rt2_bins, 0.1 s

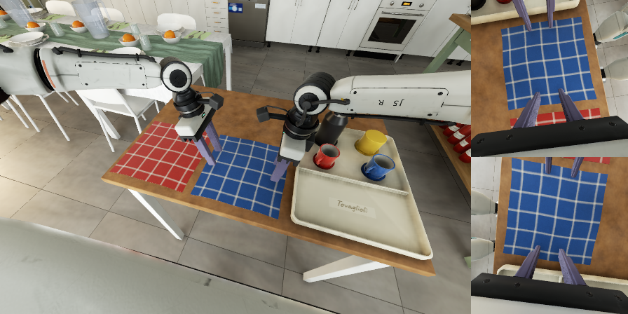R 465 -28 39, 1 9 -100, 100 -5 0, 48. L 473 170 42, -1 -26 -97, -100 4 0, 47. Base. Head 14 52. Camera 143 19 480, 60 15 -78, 25 -97 0

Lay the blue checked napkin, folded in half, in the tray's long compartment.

0 128 128 122 128 128 128 159 127 128 123 128 128 128 161 128 128 128 128 128
